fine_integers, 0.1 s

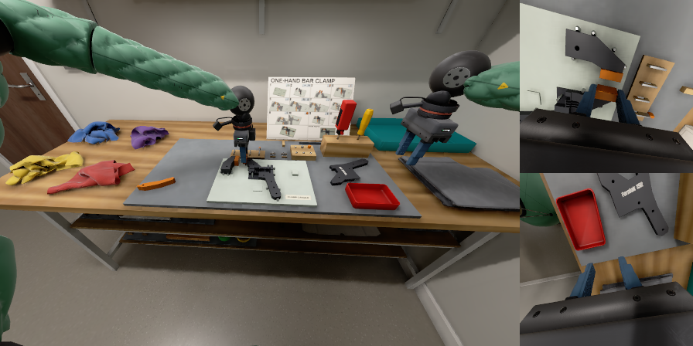R 593 -401 154, 0 0 -100, 100 0 0, 43. L 710 94 59, 0 0 -100, 100 0 0, 35. Base. Head 3 38. Camera 146 2 434, 78 4 -63, 5 -100 0
59325,-40107,15440,-22204,-22188,20,4336,70973,9434,5934,-22261,-22165,-11,3545,0,0,0,549,6719

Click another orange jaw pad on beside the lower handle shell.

59316,-40109,15445,-22206,-22192,19,4336,70966,9438,5501,-22255,-22158,-11,2385,1,6,-1,549,6719
